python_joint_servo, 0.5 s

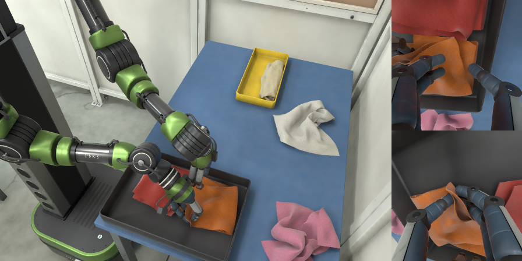R joints -17 5 85 -37 -39 -139, 621 -129 30, 33 -8 -94, -93 12 -34, 0, tips 0 -10 146, 12 6 147, -12 6 148. L joints -29 36 54 -33 -102 -69, 610 -16 70, 2 -8 -100, 9 99 -8, 35, tips 0 27 145, 12 -26 147, -12 -25 146. Torso joints 680. Base. Camera 790 -508 892, -25 61 -75, 93 38 0
right.servo_j([-0.289, 0.093, 1.485, -0.641, -0.681, -2.419])
right.gripper.move(0.000)
right.move_thumb(0.000, -0.010, 0.146)
right.move_index(0.012, 0.006, 0.147)
right.move_middle(-0.012, 0.006, 0.148)
left.servo_j([-0.508, 0.623, 0.941, -0.581, -1.783, -1.203])
left.gripper.move(0.035)
left.move_thumb(0.000, 0.027, 0.145)
left.move_index(0.012, -0.026, 0.147)
left.move_middle(-0.012, -0.025, 0.146)
torso.move(0.680)
base.move(0.000, 0.000, 0.000)

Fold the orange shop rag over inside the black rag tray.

right.servo_j([-0.289, 0.093, 1.484, -0.642, -0.681, -2.418])
right.move_thumb(0.000, 0.016, 0.132)
right.move_index(0.012, -0.012, 0.137)
right.move_middle(-0.012, -0.016, 0.137)
left.servo_j([-0.537, 0.509, 1.172, -0.709, -1.735, -1.415])
left.gripper.move(0.036)
left.move_index(0.012, -0.026, 0.146)
left.move_middle(-0.012, -0.026, 0.146)
